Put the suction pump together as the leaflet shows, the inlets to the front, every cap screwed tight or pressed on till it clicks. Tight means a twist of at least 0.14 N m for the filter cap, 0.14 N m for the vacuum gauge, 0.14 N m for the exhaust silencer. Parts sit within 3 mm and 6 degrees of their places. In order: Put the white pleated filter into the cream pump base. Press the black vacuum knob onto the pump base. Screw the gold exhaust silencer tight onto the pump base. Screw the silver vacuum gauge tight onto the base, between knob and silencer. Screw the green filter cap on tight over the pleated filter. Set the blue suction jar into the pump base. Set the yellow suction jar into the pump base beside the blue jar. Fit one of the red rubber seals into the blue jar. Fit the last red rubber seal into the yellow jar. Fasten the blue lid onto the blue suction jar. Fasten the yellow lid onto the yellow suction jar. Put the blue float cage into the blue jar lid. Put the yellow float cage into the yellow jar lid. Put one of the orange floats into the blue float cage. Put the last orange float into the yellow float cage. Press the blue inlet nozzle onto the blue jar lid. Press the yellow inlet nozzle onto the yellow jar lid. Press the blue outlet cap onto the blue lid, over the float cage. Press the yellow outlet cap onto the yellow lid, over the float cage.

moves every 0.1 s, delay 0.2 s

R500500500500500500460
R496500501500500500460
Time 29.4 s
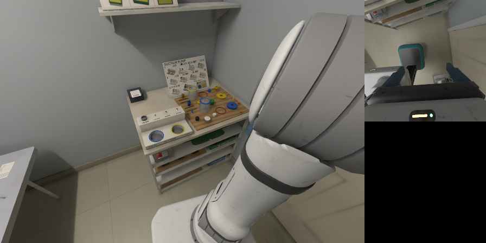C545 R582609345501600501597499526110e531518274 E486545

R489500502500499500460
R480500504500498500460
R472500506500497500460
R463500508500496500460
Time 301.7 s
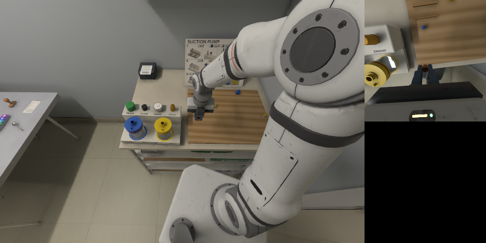C557 R517642344501600500600499495014e539519281 E520557

R448491496
R450492496
R457493497
R465494497
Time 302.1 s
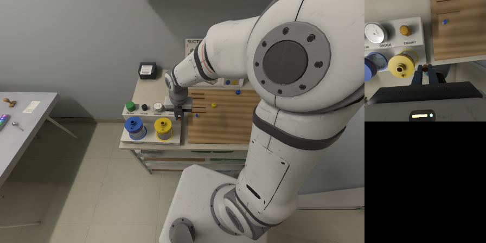C557 R492637341501600500600499495014e529520281 E520557

R475495498
R483497499
R491499500
hold
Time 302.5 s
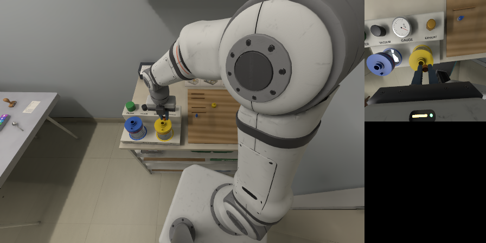C557 R478635340500600500600500496014e525521282 E520557

hold
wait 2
R500501500
R500503499
R500505499
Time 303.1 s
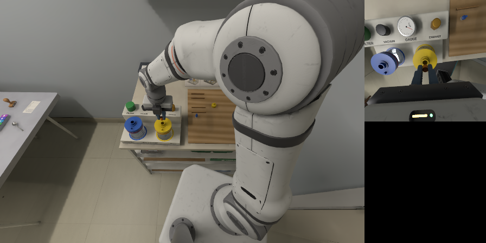C557 R477635340500600500600500496014e524522282 E520557

R500505500
R499505500
R499505500
R500505499
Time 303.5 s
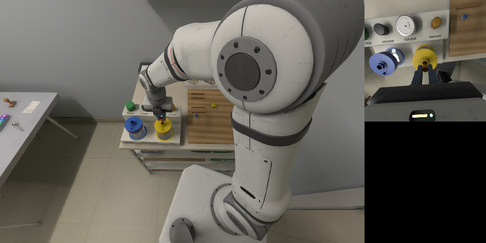C557 R477637340500600500600500496014e523522283 E520557

R500505499
R500505500
R500505500
R500505500
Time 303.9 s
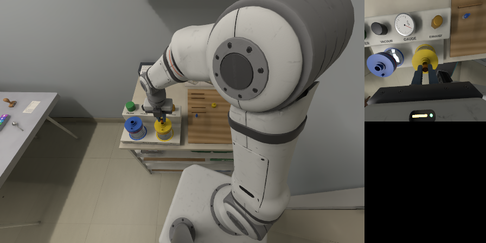C557 R476639339500600500600500496014e522523284 E520557

R500505500
R500505500
R500505500
R500505500
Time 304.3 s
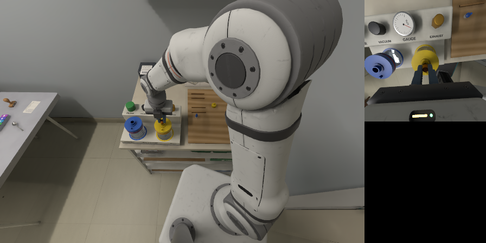C557 R476641339500600500600500496014e522523285 E520557

R500505500
R500504500500500500516
hold
hold
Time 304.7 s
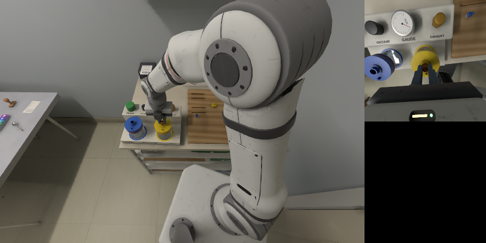C557 R476644339500600500600500496014e521524286 E520557

hold
hold
hold
hold
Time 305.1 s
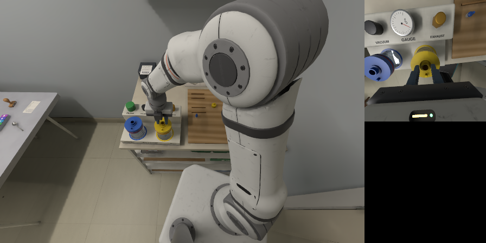C557 R476644339500600500600500496030e521524286 E520557

hold
R500494500
R501488501
R508484505
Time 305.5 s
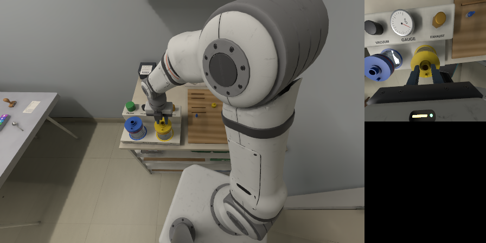C557 R476644339500600500600500496030e521524286 E520557

R515485510
R525495517
R533506523
R537513526
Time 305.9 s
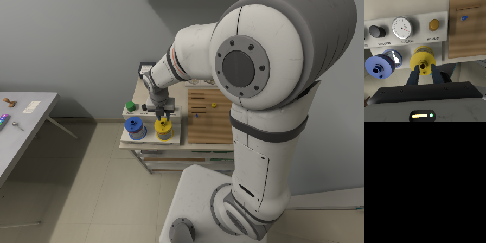C557 R480638342500600500600500496030e524522284 E520557

R538515526
R539516526
R538517526
R537519525
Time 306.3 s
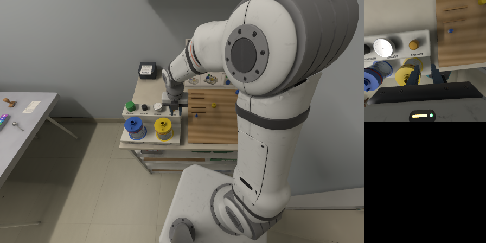C557 R495643352500600500600500496030e528524291 E520557

R536521525
R533524522
R529527519501501500500
R522526515
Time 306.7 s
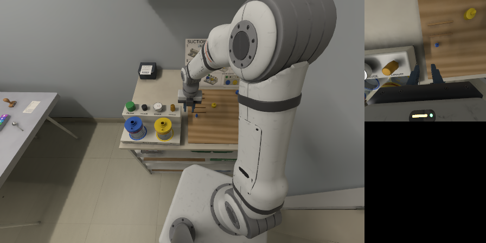C557 R511651364500600500600500496030e533528301 E520557

R516522511
R511516507
R507511504
R503506502
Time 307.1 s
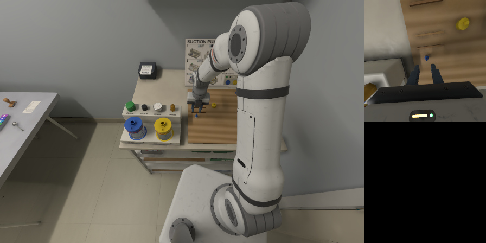C557 R521662371499600500600501495030e535534311 E520557

hold
hold
hold
hold
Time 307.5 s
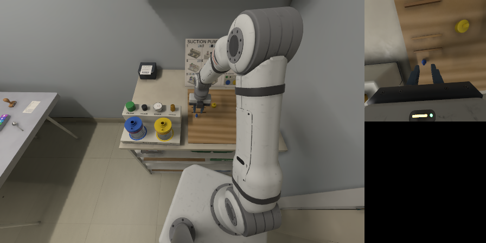C557 R523665372500600500600500495030e536536314 E520557

R499505500
R498511500
R498517500
R498519501
R498518500
